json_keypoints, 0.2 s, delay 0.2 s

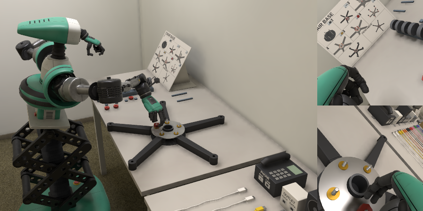R 472 -311 72, 1 1 -100, 35 -94 -1, 36, tips 15 21 124, 24 72 126, 7 72 126, -10 40 66, -22 39 59. L 356 462 182, 1 1 -100, -97 26 -1, 21, tips 17 -22 107, 17 -72 108, 7 -44 75, -9 -40 66, -22 -39 60. Base. Camera -54 -1736 954, 31 83 -46, 93 -37 -3
{"right": {"points": [470.8, -312.0, 191.6, 461.9, -284.8, 71.7, 481.5, -337.0, 71.4], "thumb": [15.1, 21.3, 124.5], "index": [23.6, 72.0, 125.5], "middle": [6.6, 72.2, 125.8], "ring": [-9.9, 40.3, 66.1], "little": [-21.6, 39.3, 58.7]}, "left": {"points": [354.7, 461.4, 301.9, 336.5, 467.6, 181.7, 376.1, 457.1, 182.1], "thumb": [17.0, -21.8, 106.8], "index": [16.9, -71.6, 107.9], "middle": [6.6, -44.0, 74.8], "ring": [-9.5, -40.3, 65.7], "little": [-21.6, -39.1, 59.8]}, "base": [0.0, 0.0, 0.000]}

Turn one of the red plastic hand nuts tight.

{"right": {"points": [468.9, -313.5, 198.0, 444.7, -305.1, 77.5, 498.1, -320.3, 78.5], "thumb": [14.9, 21.5, 124.5], "middle": [6.6, 72.1, 125.8], "ring": [-9.9, 40.2, 66.2], "little": [-20.7, 39.3, 59.9]}, "left": {"points": [354.4, 461.4, 302.1, 336.3, 467.7, 181.9, 375.9, 457.2, 182.3], "thumb": [16.5, -22.4, 107.2], "index": [16.7, -71.0, 107.7], "middle": [6.0, -43.7, 74.5], "ring": [-9.5, -39.6, 65.4], "little": [-21.3, -39.2, 59.2]}, "base": [0.1, 0.1, 0.000]}
